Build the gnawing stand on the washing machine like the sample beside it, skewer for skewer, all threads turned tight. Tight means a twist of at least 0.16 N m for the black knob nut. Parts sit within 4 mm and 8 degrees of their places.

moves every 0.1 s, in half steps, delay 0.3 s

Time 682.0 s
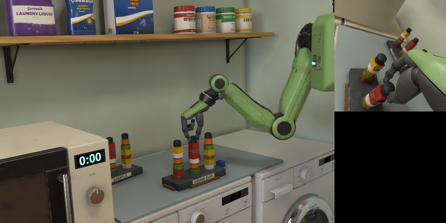C509 R520581586500600500400500495008t504530625i526560625m507545569r490542561e603575589

Rt506501500i496501500
Rt504499500i498503500
Rt503497499i500505499
Rt499497499i502503499
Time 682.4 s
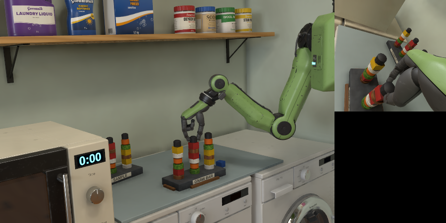C509 R520581586500600500400500495013t511527625i517564626m507545569r490542561e603575589

Rt493499500i508501500
Rt487503500i513497500
Rt485507500i514493500
Rt491509500i509492500
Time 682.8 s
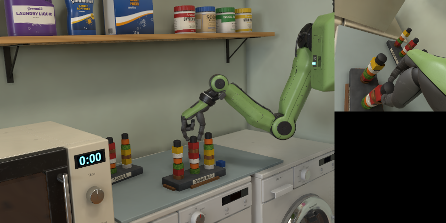C509 R520581586500600500400500495018t514524624i516568625m507545569r490542561e603575589

Rt499510500i501491499
Rt507511499i495489498
Rt509512499i493488497
Rt510508500i494492498
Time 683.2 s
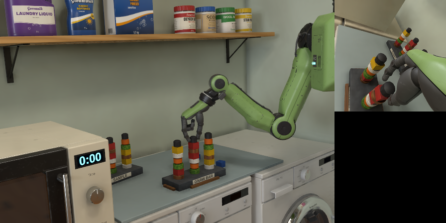C509 R520581586500600500400500495010t499529625i531563625m507545569r490542561e603575589

Rt510507499
Rt511507499i495493497
Rt511508498i495493496
Rt512508498i494493496
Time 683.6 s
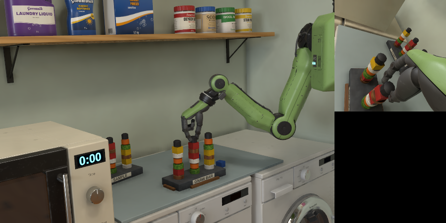C509 R520581586500600500400500495004t501533625i528558626m507545569r490542561e603575589

Rt512509498i494492497
Rt512510497i495492497
Rt511511497i496491497
Ri497490497
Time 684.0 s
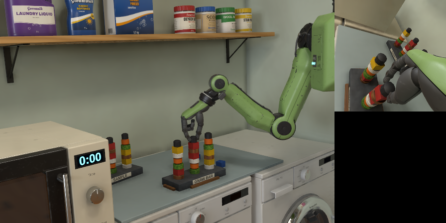C509 R520581586500600500400500495008t504530625i525561625m507545569r490542561e603575589

Rt503500500i498502500
Rt501497500i499505500
Rt499497500i500505500
Rt495499499i504502499
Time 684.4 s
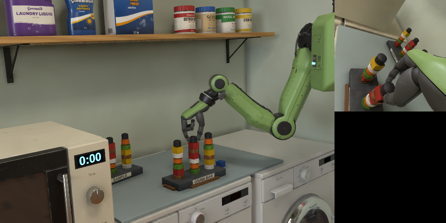C509 R520581586500600500400500495013t511527625i519563626m507545569r490542561e603575589

Rt490502500i509498500
Rt488506500i512494500
Rt490507500i510493500
Rt497508499i503492499
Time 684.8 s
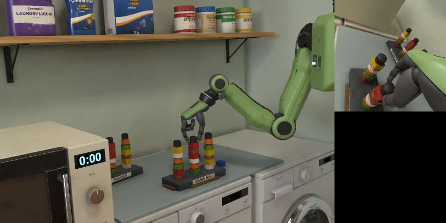C509 R520581586500600500400500495018t511524625i519568626m507545569r490542561e603575589

Rt505510499i497490498
Rt509512499i493488497
Rt511508500i495492498
hold
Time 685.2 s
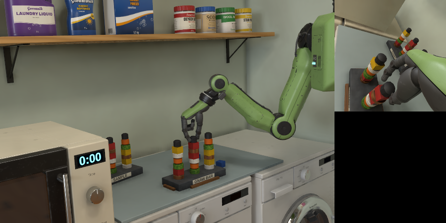C509 R520581586500600500400500495007t498531625i531561625m507545569r490542561e603575589

Ri496493498
hold
Ri495492497
Rt509508499
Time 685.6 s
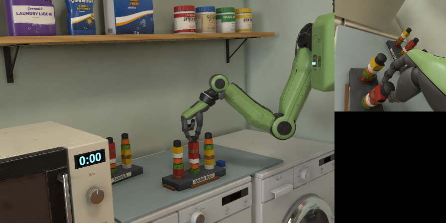C509 R520581586500600500400500495004t501533625i529558625m507545569r490542561e603575589

Rt510508499i496492497
Ri496492497
hold
Rt507511498
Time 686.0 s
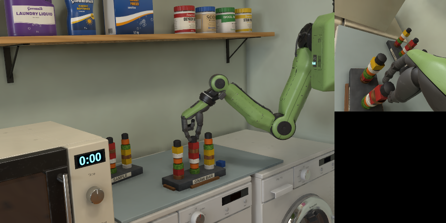C509 R520581586500600500400500495006t502532625i527559626m507545569r490542561e603575589

Rt503506499i499495498
Rt499500499i503502499
Rt498497500i503504500
Rt501496500i500505500
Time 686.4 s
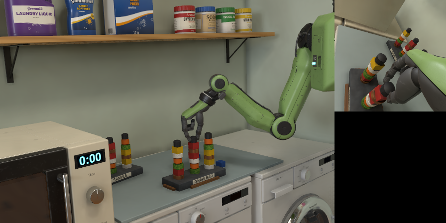C509 R520581586500600500400500495008t503530625i525560626m507545569r490542561e603575589

Rt506495500i494506500
R500500500t511495500i490505500
Rt511496500i489503500
Rt499501500i502499500
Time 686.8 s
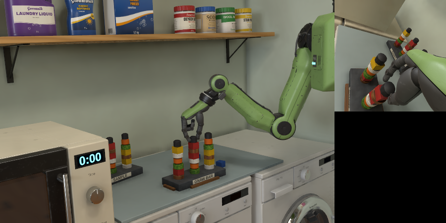C509 R520581586500600500400500495012t501528625i528564625m507545569r490542561e603575589

Rt500501500i500501500m500499503r500499503
Rt503500500i497501500m499499504r500499504
Rt506506500i494501500m499499504r500498504
Rt504507500i496497500
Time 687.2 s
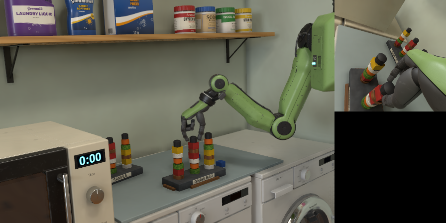C509 R520581586500600500400500495018t512524625i518568626m507545569r490542561e603575589

Rt501504500i499495500
Rt501500499i500494500
Rt501503499i500498500
Rt502510498i501493498r500500499
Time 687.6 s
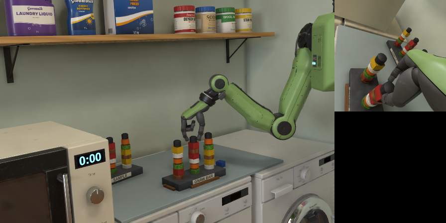C509 R520581586500600500400500495015t514526625i515569626m506544574r490540566e603575589

Rt502518496i502488496m500500497r500500497
Rt502522494i502484495
Ri502484495m500500497r500500497
Rm500500497r500500497
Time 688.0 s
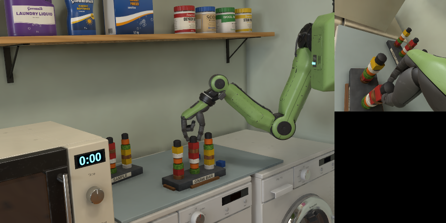C509 R520581586500600500400500495014t514526625i515566626m506544574r490540566e603575589

Rm500500497
Rt503520494m500500497r500500497
Rm500500497r500501497
hold
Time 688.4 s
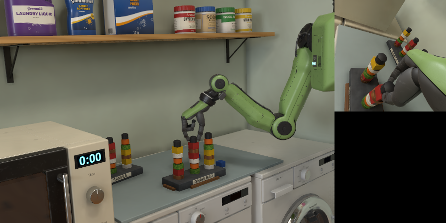C509 R521581586500600500400500495012t514528625i515565625m506544570r490540562e603575589

Rm500500497r500501498
hold
Rm500500497r500501498
hold
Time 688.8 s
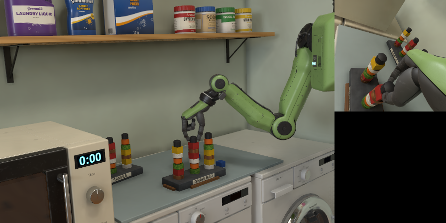C509 R521581586500600500400500495012t514528625i515565625m506544566r490541558e603575589

hold
Rm500501499r500501499
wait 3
Rt501513497i502488497m500500501r500500501
Rt500498500i500502500m500500502r500499502
Rt499495500i501505500m500499503
Rt494497500i506504500r500499502
Rt488502500i512499500m500500503r500500502
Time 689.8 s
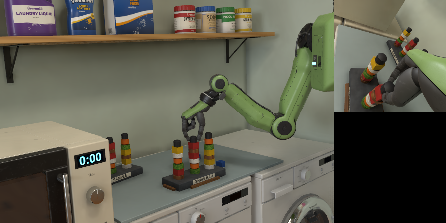C509 R521581586500600500400500495013t514528625i515565625m506545563r490543556e603575589

Rt485507500i515494500r500500502
Rt489509500i511492500m500500502r500500502
Rt498510500i503490499
Rt508514499i495486497m500500501
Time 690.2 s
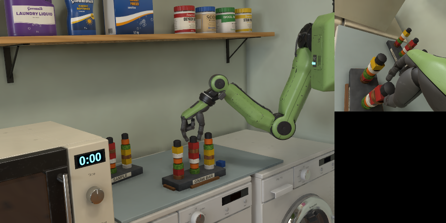C509 R520581586500600500400500495017t508524625i521569625m506544566r490542558e603575589

Rt514517498i491483494r500500501
Rt516512499i493488496m500500501
hold
Rt515511498i493488495
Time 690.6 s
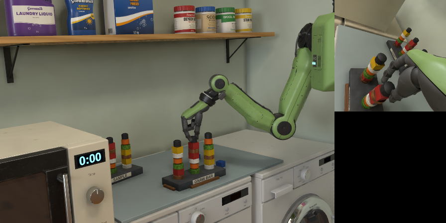C509 R520581586500600500400500495002t499534625i530557625m506544568r490542560e603575589

Rt515513497i493488494
Rt514514496i492487494r500500501
Rt514516495i493487494
Rt514518494m500500501
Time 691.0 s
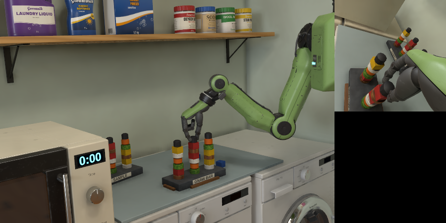C509 R520581587500600500400500495005t504531625i527559625m506544569r490542561e603575589

Ri497485494
hold
Rt502500499i497503500
Rt501497499i499506500
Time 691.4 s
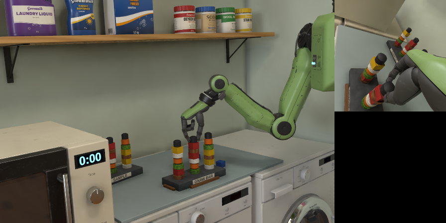C509 R520581586500600500400500495010t511528625i519563625m506544569r490542562e603575589

Rt500496499i499506500
Rt497497500i503504500
Rt490501500i509500500
Rt485505500i514495500
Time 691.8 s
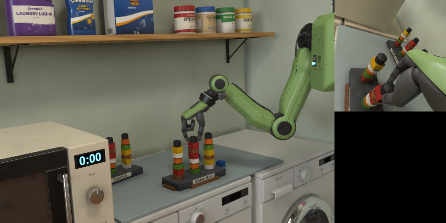C509 R520581586500600500400500495015t514526625i516567625m506544569r490542562e603575589

Rt486508500i514492500
Rt494509500i507491500
Rt505513500i498488498
Rt512517498i491484495
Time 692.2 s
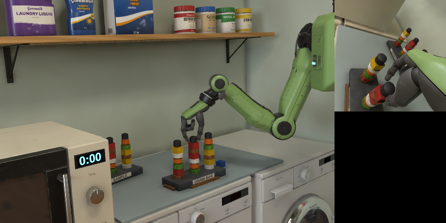C509 R520581586500600500400500495014t502526625i527567625m506544569r490542562e603575589

Rt514517498i491484494
Rt515511499i493489496
Rt516511498
Ri494488495
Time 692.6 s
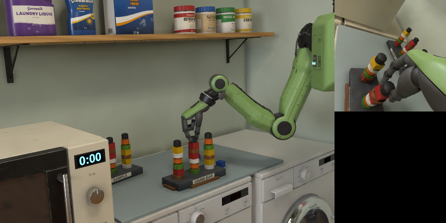C509 R521581586500600500400500495002t500535625i529558625m506544569r490542562e603575589

Rt515514496i494488494
Rt515516495i494487494
Ri494487494
Rt514518494i495486494
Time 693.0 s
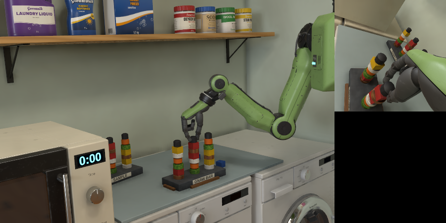C509 R520581586500600500400500495006t504531625i526559626m506544569r490542562e603575589

Rt514519494
Ri498486495
Rt508498500i497506500
Rt508495500i498509500
